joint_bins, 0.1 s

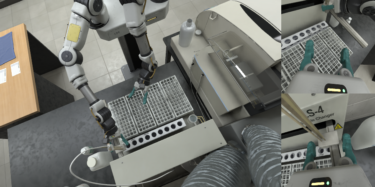R joints 53 108 73 61 -138 16 -135, 683 -332 222, 81 0 -58, 0 -100 0, 72. L joints -51 63 -22 101 -25 -45 -149, 498 -147 275, 55 -63 -55, -75 -66 0, 72. Torso joints 870. Camera 767 -140 1072, -34 2 -94, 37 92 -11

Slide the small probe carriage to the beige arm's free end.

127 128 128 127 129 127 128 255 128 128 128 128 128 128 128 255 128
